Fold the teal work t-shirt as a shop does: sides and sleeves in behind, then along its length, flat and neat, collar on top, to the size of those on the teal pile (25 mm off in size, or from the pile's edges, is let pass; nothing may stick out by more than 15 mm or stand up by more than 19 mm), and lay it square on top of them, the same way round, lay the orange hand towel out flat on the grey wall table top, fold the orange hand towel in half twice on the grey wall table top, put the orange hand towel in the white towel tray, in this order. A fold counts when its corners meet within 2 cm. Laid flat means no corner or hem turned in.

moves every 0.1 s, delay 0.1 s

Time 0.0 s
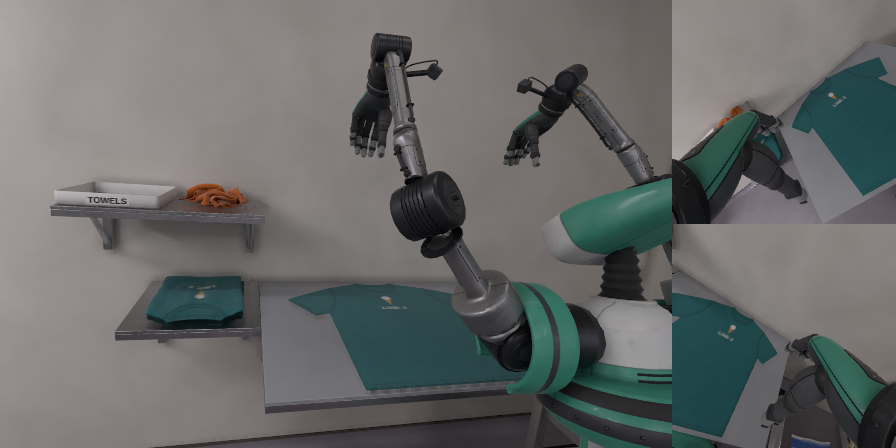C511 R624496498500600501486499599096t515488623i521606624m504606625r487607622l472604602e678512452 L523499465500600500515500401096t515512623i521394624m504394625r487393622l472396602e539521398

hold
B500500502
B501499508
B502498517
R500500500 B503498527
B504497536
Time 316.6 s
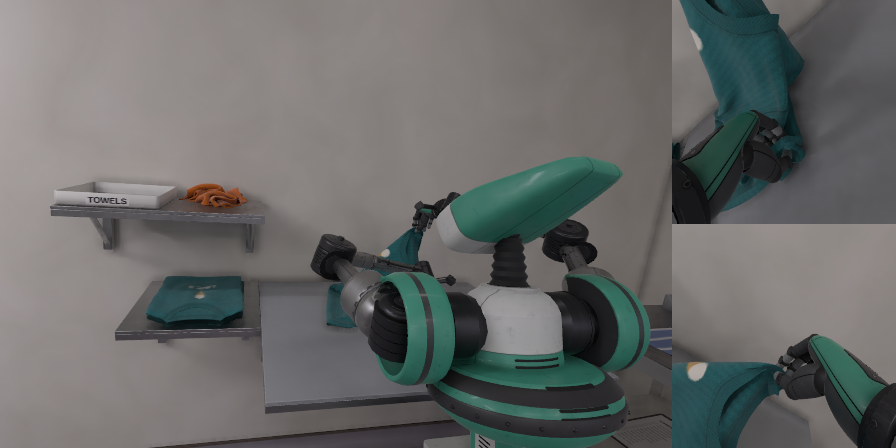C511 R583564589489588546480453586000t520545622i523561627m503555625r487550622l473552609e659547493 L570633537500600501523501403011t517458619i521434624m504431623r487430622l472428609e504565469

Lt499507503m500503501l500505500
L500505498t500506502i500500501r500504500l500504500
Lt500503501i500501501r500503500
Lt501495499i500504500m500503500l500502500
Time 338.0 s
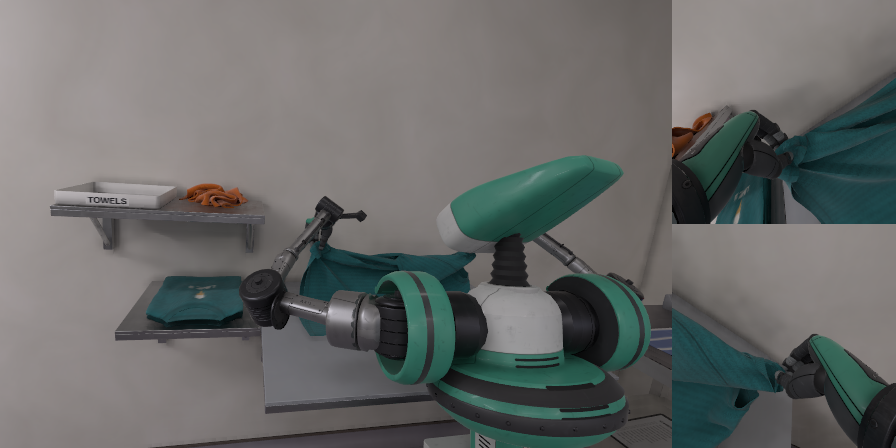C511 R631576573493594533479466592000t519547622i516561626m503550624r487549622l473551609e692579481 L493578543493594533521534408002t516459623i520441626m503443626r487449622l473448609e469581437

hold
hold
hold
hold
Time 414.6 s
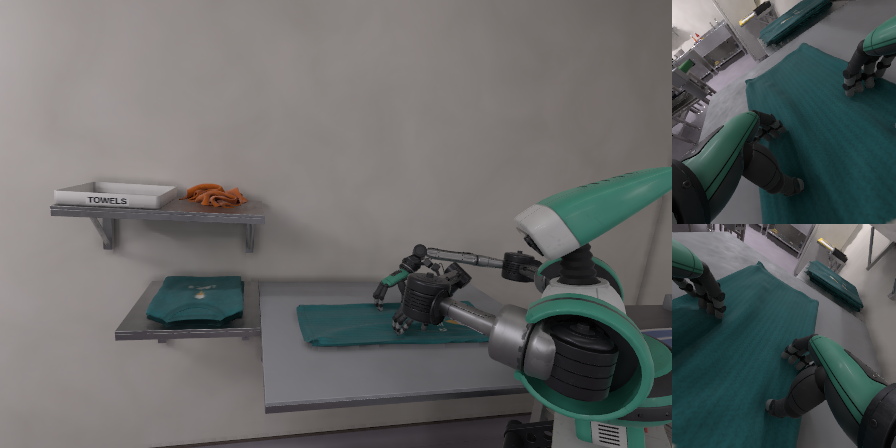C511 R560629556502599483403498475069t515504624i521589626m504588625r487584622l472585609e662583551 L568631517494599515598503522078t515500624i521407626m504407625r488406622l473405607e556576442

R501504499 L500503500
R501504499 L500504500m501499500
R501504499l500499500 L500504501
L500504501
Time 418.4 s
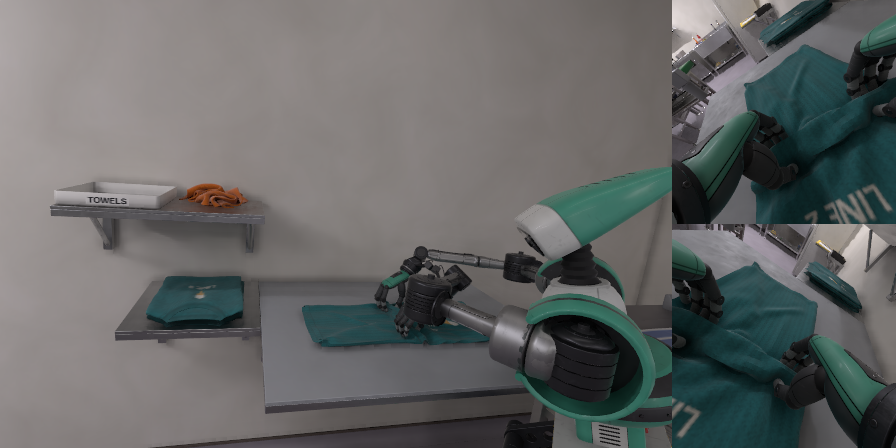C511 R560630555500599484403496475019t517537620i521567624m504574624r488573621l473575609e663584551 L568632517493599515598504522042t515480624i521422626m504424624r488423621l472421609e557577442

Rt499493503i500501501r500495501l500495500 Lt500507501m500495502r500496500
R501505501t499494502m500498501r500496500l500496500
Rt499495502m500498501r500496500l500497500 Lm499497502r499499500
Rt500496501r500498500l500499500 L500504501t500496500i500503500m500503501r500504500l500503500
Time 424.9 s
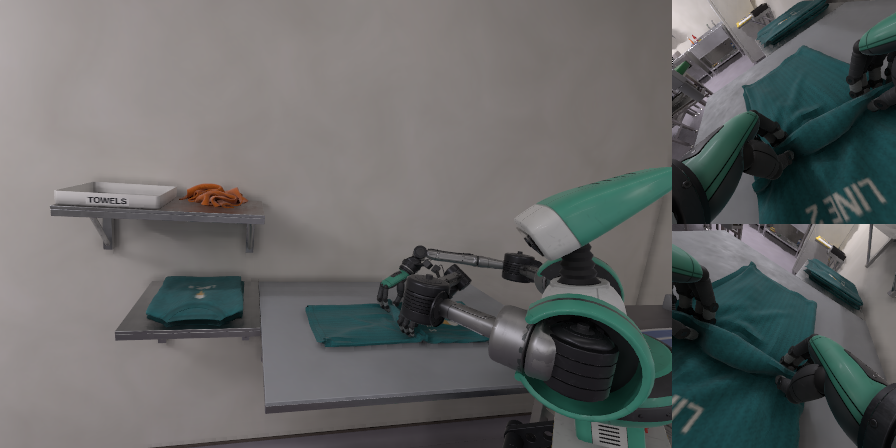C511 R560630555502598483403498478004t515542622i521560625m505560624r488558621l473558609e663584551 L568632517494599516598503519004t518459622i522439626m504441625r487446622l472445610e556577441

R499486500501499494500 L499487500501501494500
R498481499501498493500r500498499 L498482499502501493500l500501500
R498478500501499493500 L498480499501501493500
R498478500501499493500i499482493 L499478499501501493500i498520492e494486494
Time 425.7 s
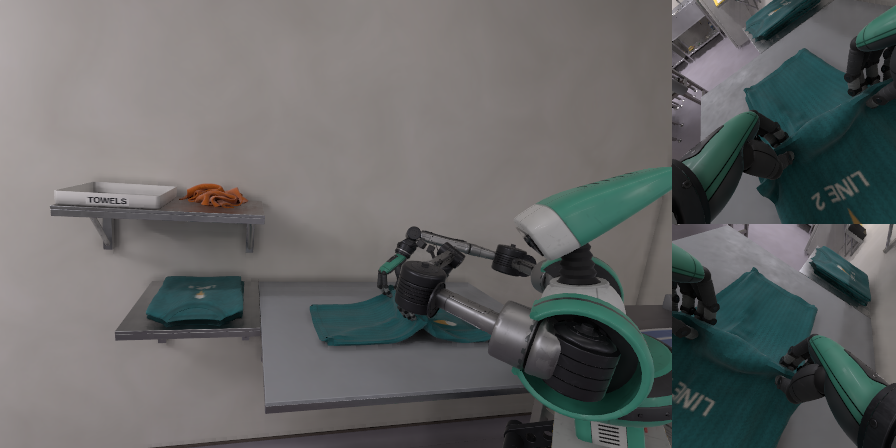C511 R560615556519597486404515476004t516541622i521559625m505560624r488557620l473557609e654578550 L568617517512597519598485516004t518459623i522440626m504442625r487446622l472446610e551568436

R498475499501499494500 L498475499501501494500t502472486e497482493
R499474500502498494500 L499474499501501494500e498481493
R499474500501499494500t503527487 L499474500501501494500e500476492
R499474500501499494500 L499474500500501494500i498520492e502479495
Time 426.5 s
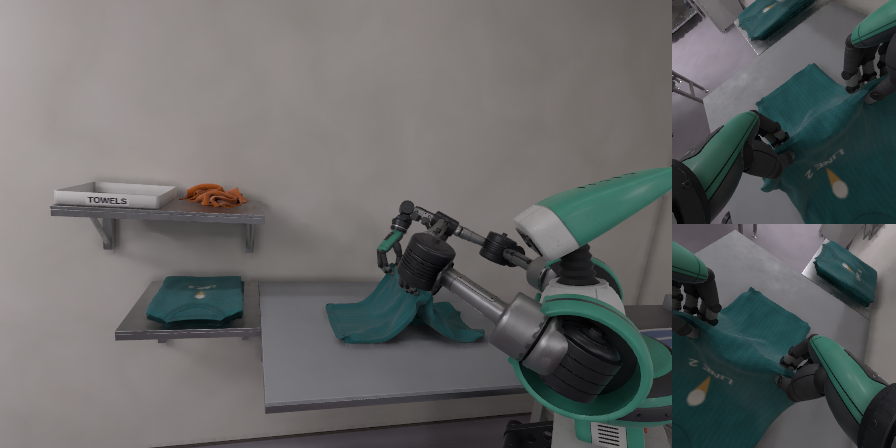C511 R559594556533594490408530474003t515542623i520559626m504560625r488557620l473557609e641568547 L567596517526594521595471513004t518460623i522440626m505443625r488447622l472446610e550552431

R500474500i500481492m500491496 L500474500e506483497
R499473500t504528485l500499500 L500474499500500499500e508481497
R500473500500501500500 L500475499e509482497
R500472500500502500500 L498473500500501501500e509483497
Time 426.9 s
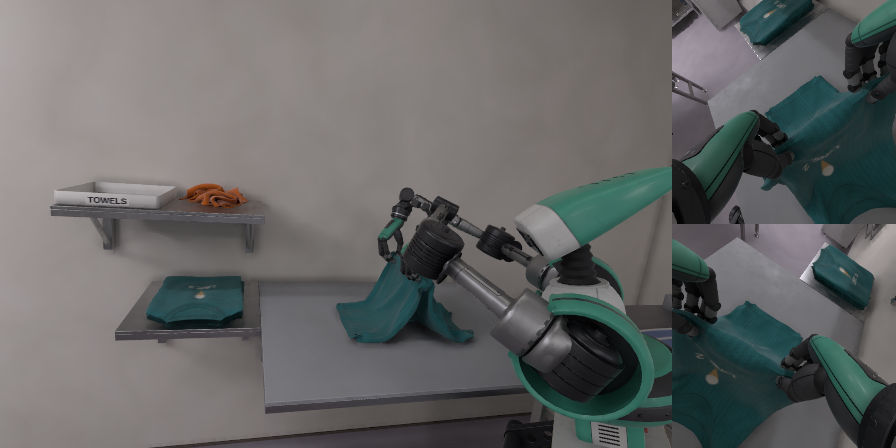C511 R559584556535593491409532474003t514541623i518559625m504560625r488557620l473556609e637563545 L567586517529593521594468512003t517460623i520440626m505443625r488447622l472447610e553546430

R502472500500503501500 L497472499500503501500e508485498
R502472499500504501500 L498472498500504502500e509484498
R503472500500505502500 L497473499500504502500e511482497
R503473500500506502500 L497473499500504502500e510484497
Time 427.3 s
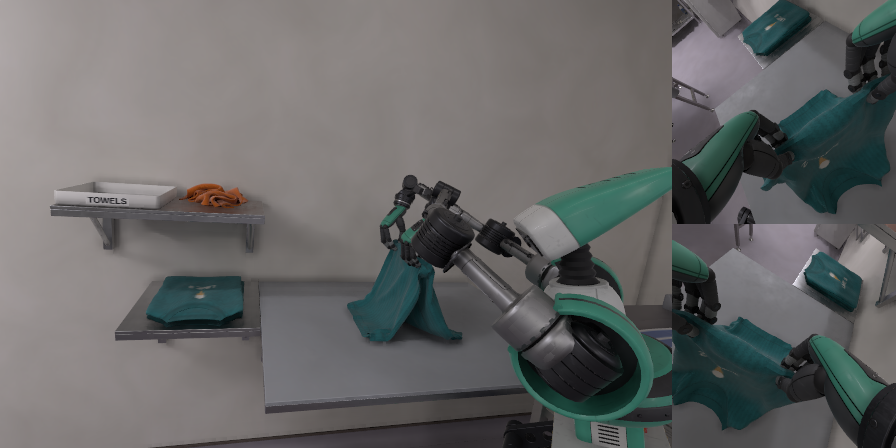C511 R560572556533594489407530478003t514541623i518559625m504560625r488557620l473555609e635558543 L566574517528594520595470508003t518460623i520440626m505443625r488447622l472447610e556539429

R503475500500506502500 L496475499500505502500
R503476500500506502500 L496476499500505503500
R503478499500506503500 L495478499500505503500
R503479499500506503500 L496479499500505504500
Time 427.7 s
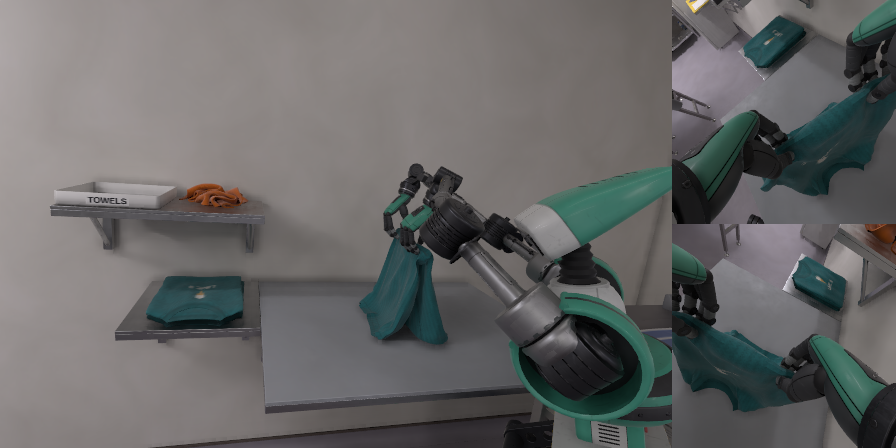C511 R561562556529595486405527486003t514541623i518559625m504560625r488557620l473555609e636553542 L564564516526595518596473502003t518460623i520440626m505443625r488447622l472447610e560534428

R504480499500507504500 L496481499500506504500
R505481499500508505500 L496482498500506505500
R506482499501509506500 L494482498500506506500
R506482498501509506500 L494482498501507507500
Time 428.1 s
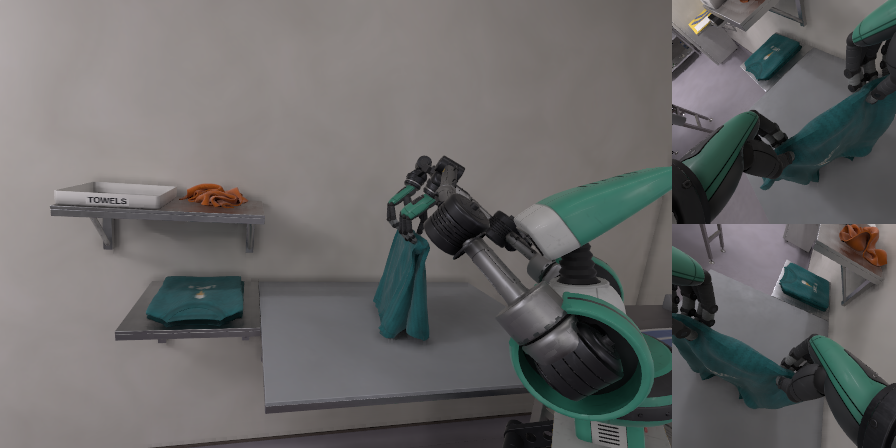C511 R562555555522596483402521496003t514542623i518559626m504560625r488557620l473555609e638551542 L562557516521596516598479494003t518459623i520440626m505443625r488447622l472447610e562531427

R506483497501509507500 L494483498501507507500
R506484496500510507500e521498504 L494484497501507507500
R506485496501510508500 L495485498501507508500r500501500
R506485496501510508500 L495486498502507508500e501492491
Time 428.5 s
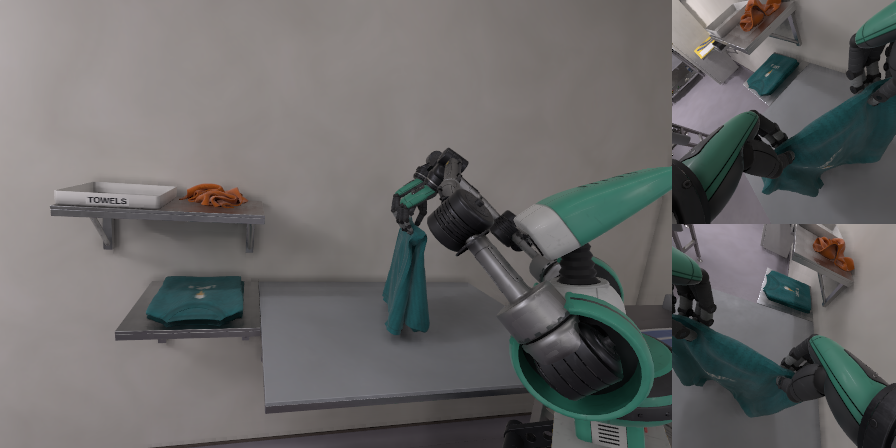C511 R564548554510598481401511509003t513542623i518559626m504560625r488557620l473555609e645550544 L559550515513598515598489484003t518459623i520440626m505443625r488447622l472447610e562529425

R505486496501509508500 L495486497502507508500t501472486
R505486495501509507500 L494486496502506507500
R503487494502508507500t506528486 L494487496502506507500m500510496
R502487493502508507500 L493488496503505507500i500522492
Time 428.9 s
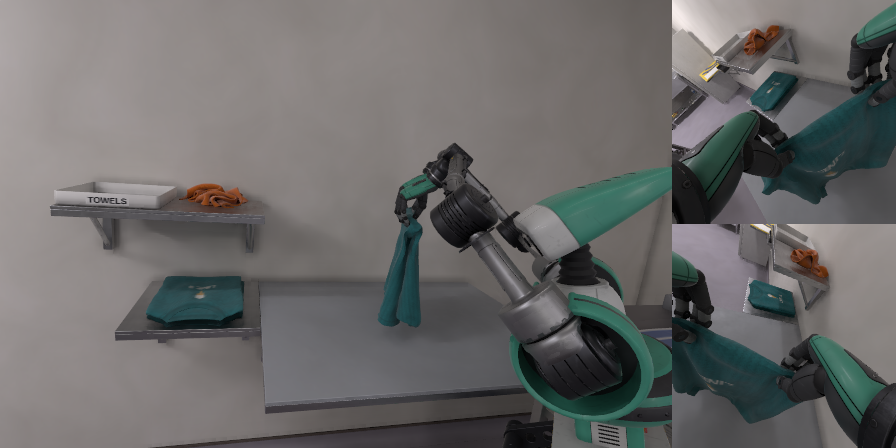C511 R566543553497598483402501522003t513542623i518559626m504560625r488557620l473555609e653551546 L557545514504599516597500475002t519458623i520439626m505443625r488448622l472447610e562526422

R501488491502508507500m501490496 L492488494503505507500
R500488489503508507500 L491487492503505507500t500472486i499522491r500501500
R498488487503508507500 L489488491503506507500i497522491m500511495r500502499l500501500
R497488486503508508500i502480492 L489489489503505507500
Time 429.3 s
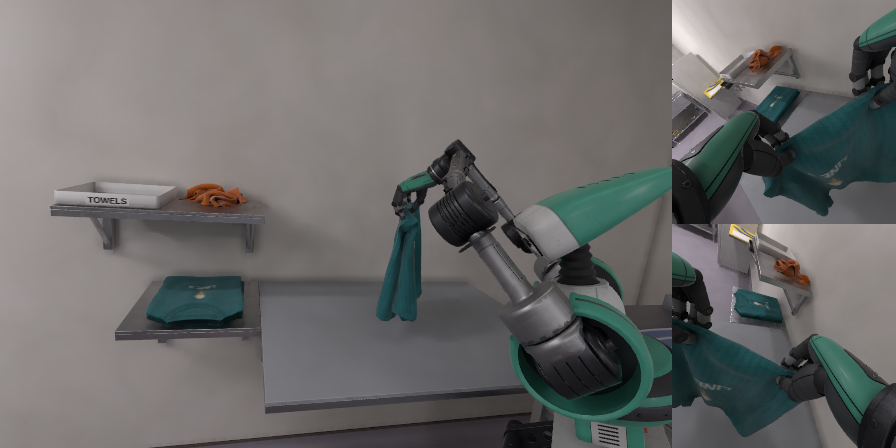C511 R566538549485598487406490532003t513542623i518559626m504561625r488557620l473555609e657551547 L553540512495598520594511468002t520458623i522440627m504443626r488448622l472447610e560525417

R496490485503508507500 L488490489503505507500
R495490485503507507500 L488490488503504507500t500471485r500501500
R494491485503506507500 L487491488504504507500i497523490l500501500
R493492484503506507500m500489495 L487492487504504506500
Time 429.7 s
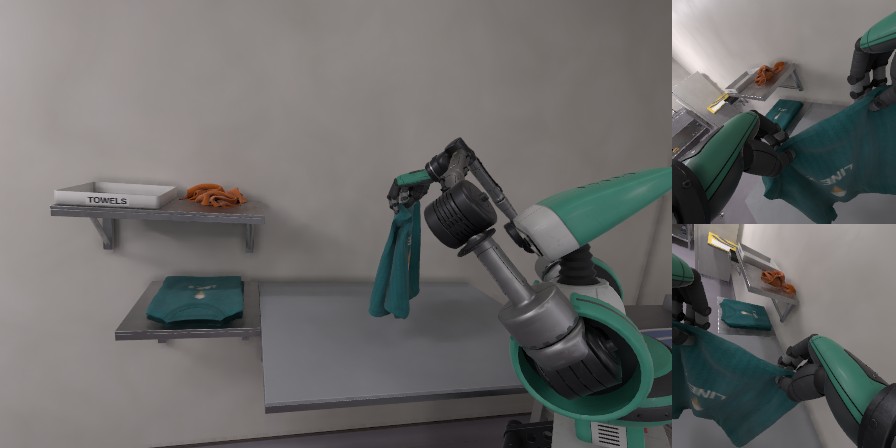C511 R563534543474596493411479541003t515542623i524559626m505561626r488557620l473555609e659550547 L548536507487596524590521463002t520458623i522439627m503443626r488449622l472448609e556524409

R493493484503506506500 L487493487503504506500
R492493484503505505500 L487493487503503506500
R491494484503505505500e498493497 L486494487503503505500
R490495484503505505500 L485494486503502505500
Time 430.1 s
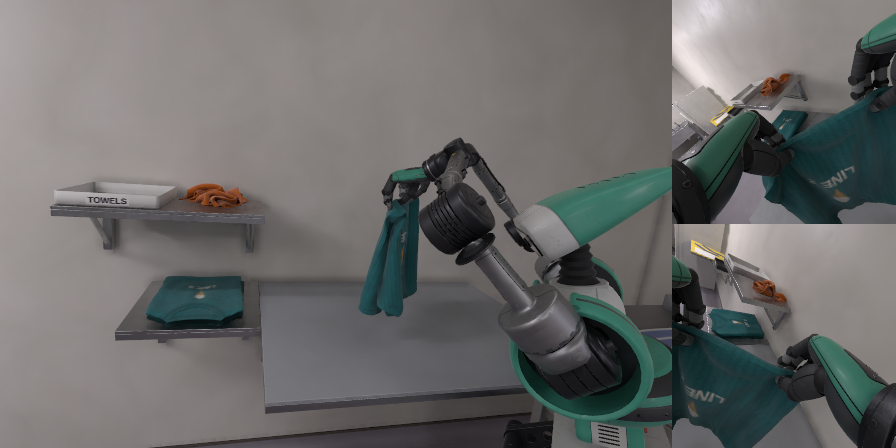C511 R560531537466594499417470547003t515542623i524559626m504561626r488557620l473555609e659549546 L542533502480593529586531459000t519457623i515440626m503444625r488450622l472448610e552525401

R489495483503504505500 L484495485503502505500
R488495482503504505500 L484494485503502505500
R487495482503504505500 L483495484503502504500
R486496481503504505500 L483495484503502504500
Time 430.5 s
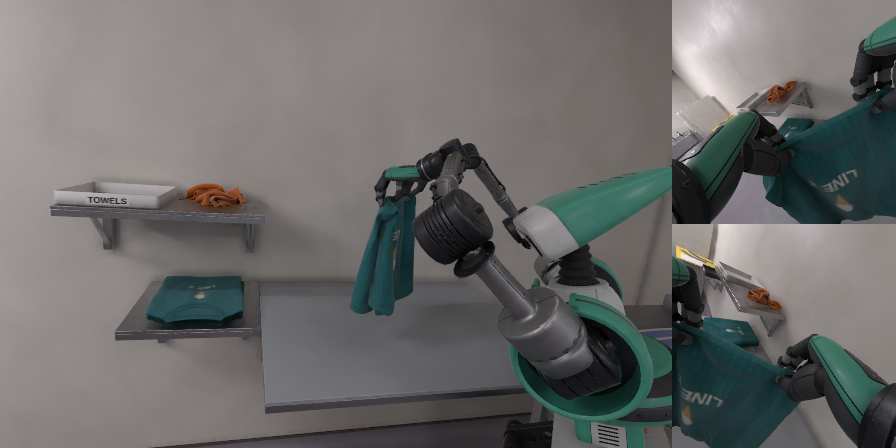C511 R555529531459591505422463551003t515542623i524559626m504561626r488557620l473555609e657546545 L536531496475591534582538458000t519457623i515440626m503444625r488450622l472448610e548527393

R485496481503504504500 L482496483502502504500
R485497482503503504500 L482497484502501504500e494506478
R486498484502502503500m500488495 L484498485502501503500
R489499487501502503500 L488498488502501502500
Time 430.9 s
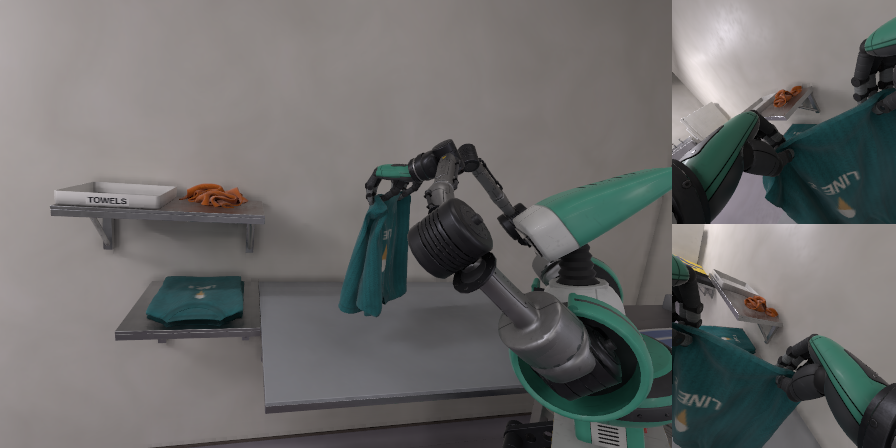C511 R549528523454588510427456553003t515542623i524559626m504562626r488557620l473555609e651543543 L529530490471588537579544457000t519456623i515439626m503444625r488450622l472448609e545530385

R493499491501501502500 L492498492501500502500
R496499495l500499500 L495499495
R498499498
L500499499
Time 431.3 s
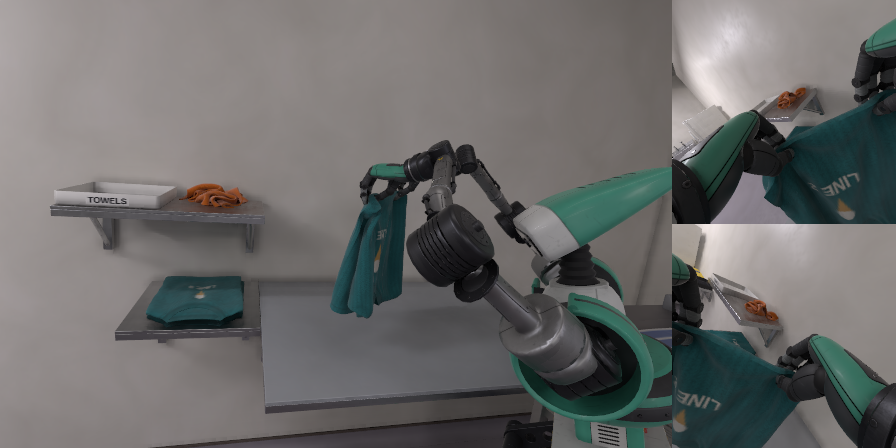C511 R546528520453587512429454553003t515542623i524559626m504562626r488557620l472555609e648542541 L525530487469587538578546458000t519456623i515439626m503444625r488450622l472448609e544532380

hold
hold
hold
hold
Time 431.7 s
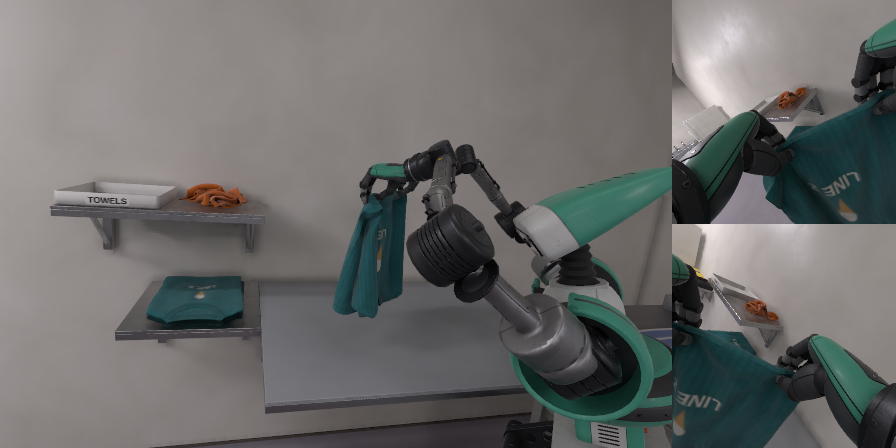C511 R546528520453587512429454553003t515542623i524559626m504562626r488557620l472554609e648542541 L525530487469587538578546458000t519456623i515439626m503444625r488450622l472448609e544532380

hold
L501499499
hold
hold
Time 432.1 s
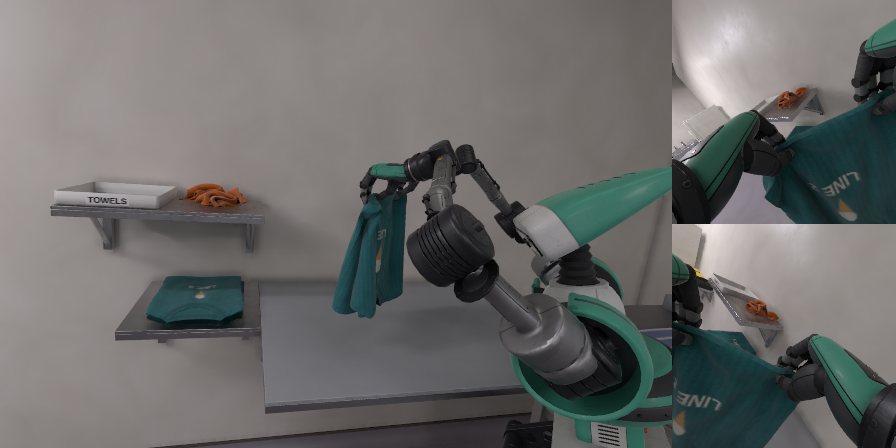C511 R546528520453587512429454553003t515542623i524559626m504562626r488557620l472554609e648542541 L525530487469587538578546458000t519456623i515439626m503444625r488450622l472448610e544532380

hold
hold
hold
hold
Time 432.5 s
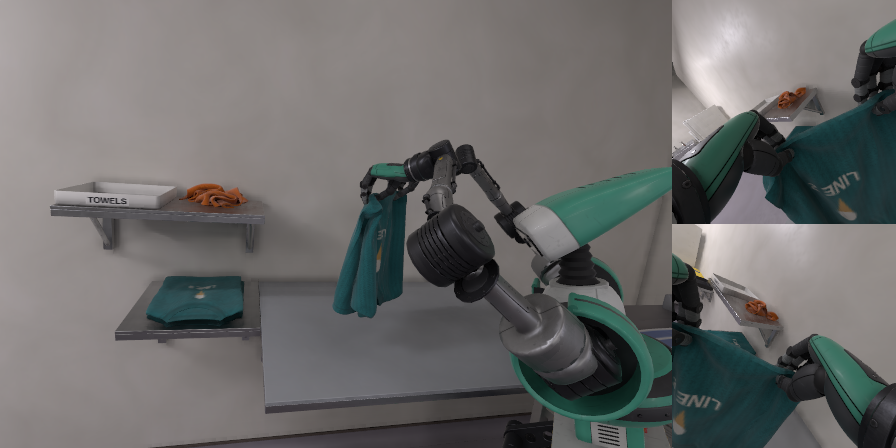C511 R546528520453587512429454553003t515542623i524559626m504562626r488557620l472554609e648542541 L526530486469587538578546458000t519456623i515439626m503444625r488450622l472448609e544532380

hold
hold
hold
hold
hold
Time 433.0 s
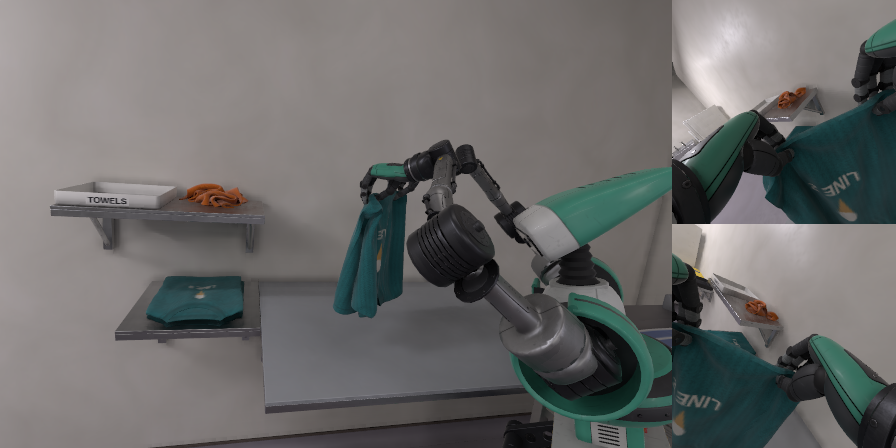C511 R546528520453587512429454553003t515542623i524559626m504562626r488557620l472554609e648542541 L525530486469587538578546458000t519456623i515439626m503444625r488450622l472448609e544532380

hold
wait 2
R501499499500499501500
R501499499501498501500 L500500499
R500500498501498501500 L500500498500501501500
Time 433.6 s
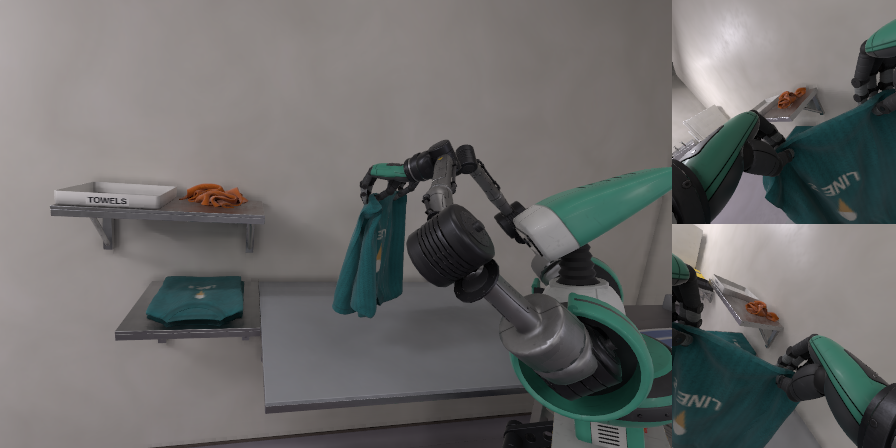C511 R546528520452587511429454552003t515542623i524559626m504562626r488557620l472554609e648542541 L525530486469587538578546458000t519456623i515439626m503444625r488450622l472448610e544532380

R499501497 L499500497499502502500
R499501495501499500500 L498501495499504503500
R499501494502498500500 L498501495498506503500
R499501494502498501500 L498501494498507503500
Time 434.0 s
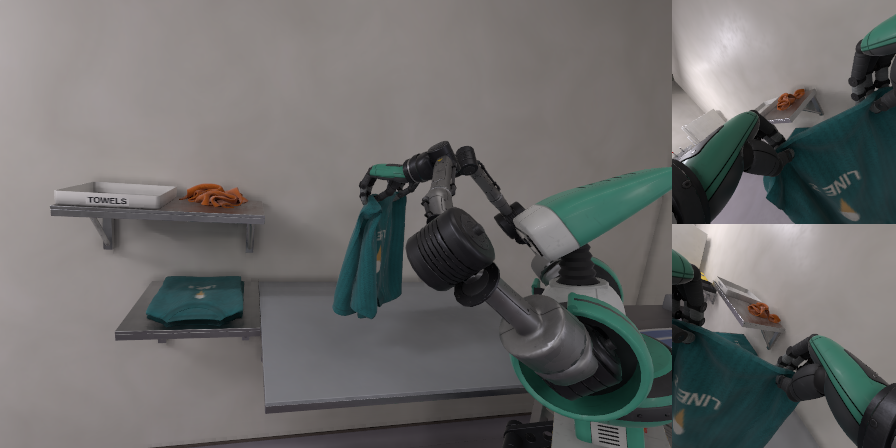C511 R546528519452587512428453550003t515542623i524559626m504562626r488557620l472554609e648543542 L525530485468587538575548454000t519456623i515439626m503444625r488450622l472448610e543533378

R499501494502498501500 L498501494498506504500
R499501494502498501500e501497499 L498501494499506504500
R498501494502498501500 L498501494499507504500
R499500494502498501500 L498501494498507503500
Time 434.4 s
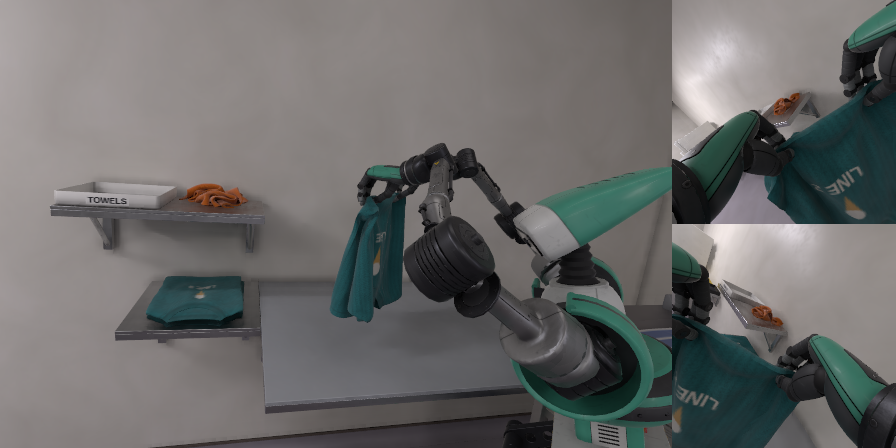C511 R545529516450586513427451547003t515542623i524559626m504562626r488557620l472554609e648543542 L524531483467586539568550446000t520456622i515439626m503444625r488450622l472448610e542535374

R499502494 L498502494498507503500
R499501494501498500500 L497501495499506503500
R498502494502498500500 L497501495499506504500
R499501494 L498501495499505503500
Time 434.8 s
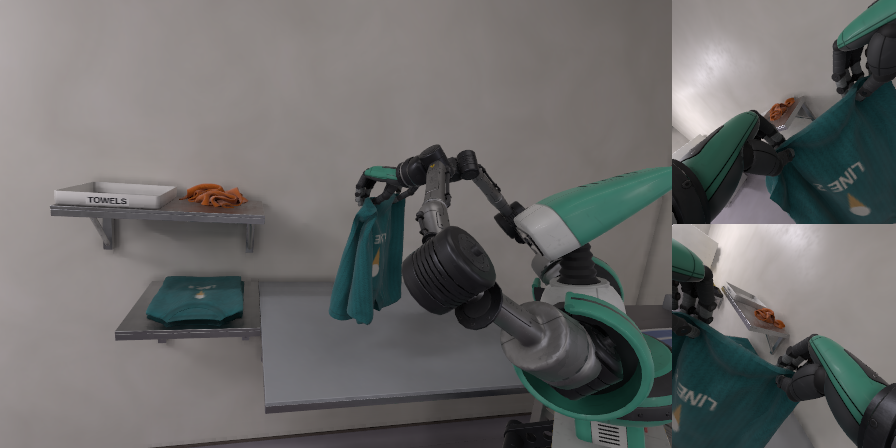C511 R544529514450585513426449544003t515543623i524559626m504562626r488557620l472554609e648542541 L523532481467586540560552439000t520456622i515439626m503444625r488450622l472448609e541538370

R499501495501499501500 L499500496499505502500
L500500497499503501500
L500500498499502501500
L501500500500501501500
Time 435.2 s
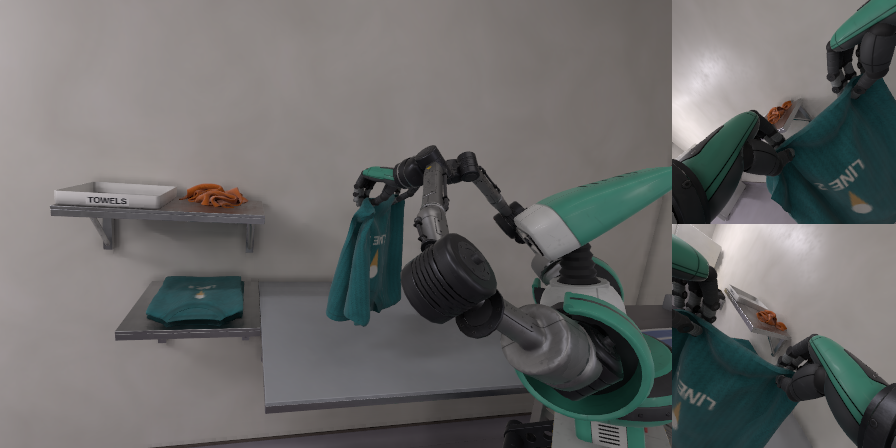C511 R544530512449585514426448542003t515543623i524559626m504562626r488557620l472554609e647542541 L522532479467585541555552435000t520456622i515439626m503444625r488450622l472448610e541540368

L500499500
R501499499501500500500
L500499499
hold
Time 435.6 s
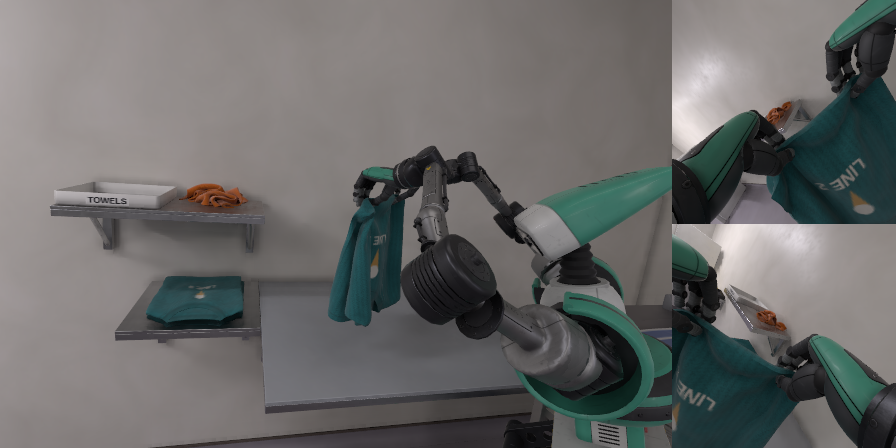C511 R544530512449585514426448542003t515543623i524559626m504562626r488557620l472554609e647542541 L522532480467585541554553434000t520456622i515439626m503444625r488450622l472448609e541540367

hold
hold
hold
hold
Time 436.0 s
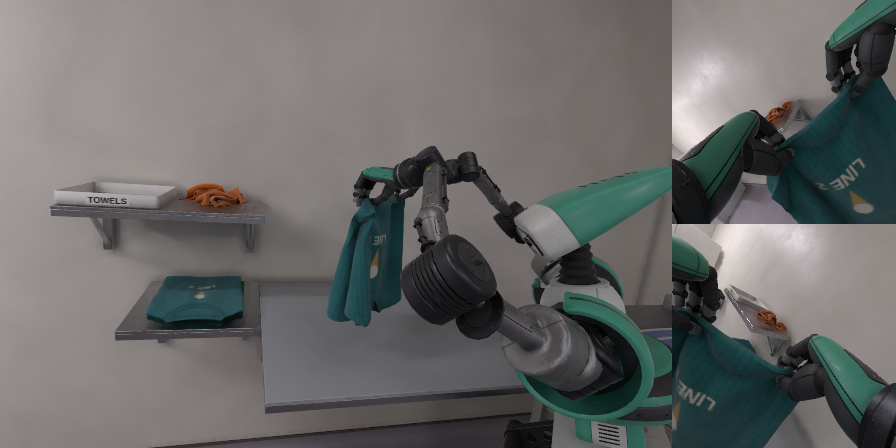C511 R544530512449585514426448542003t515543623i524559626m504562626r488557620l472554609e647542541 L522532479467585541554553434000t520456622i515439626m503444625r488450622l472448609e541541367

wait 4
B500501500
B501505498
B503510495
B504516492
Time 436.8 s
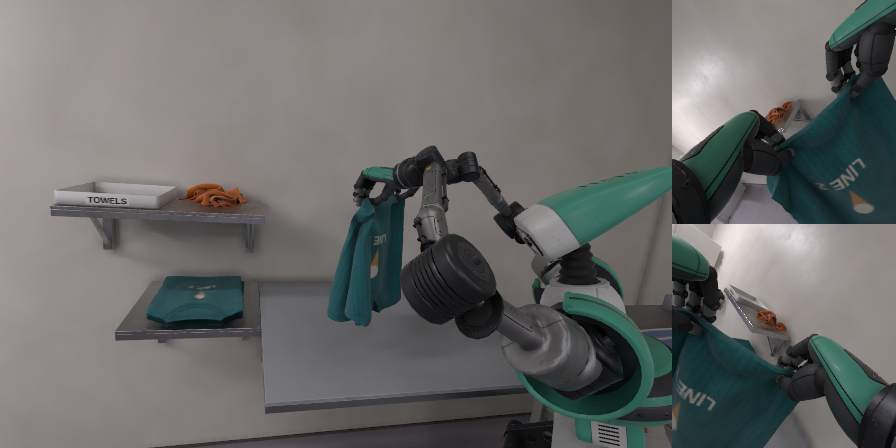C511 R544530512449585514426448542003t515543623i524559626m504562626r488557620l472554609e647542541 L522532479467585541554553434000t520456622i515439626m503444625r488450622l472448609e540541367

B505521490
B507527487
B508532484
B509538481
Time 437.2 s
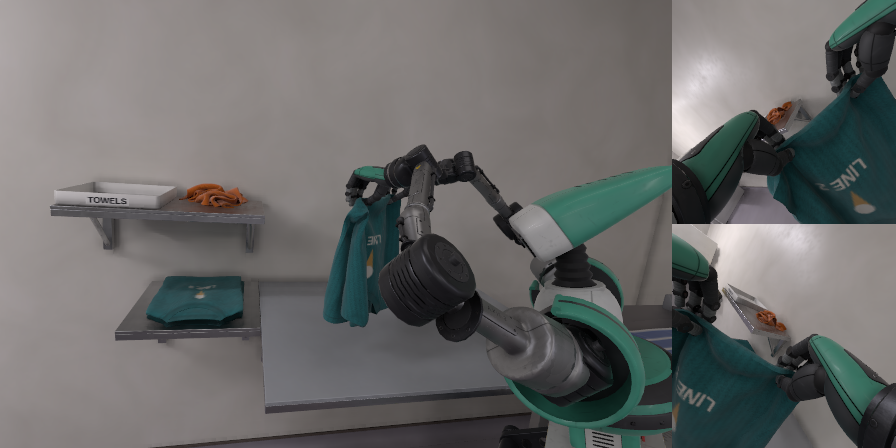C511 R540530509449585516427448544003t515543623i524559626m504562626r488557620l472554609e644542535 L517532477468585542552553433000t521456622i515439626m503444625r488450622l472448609e532541364

B511543479
B513547476
R498500499 B514551474
B515556472
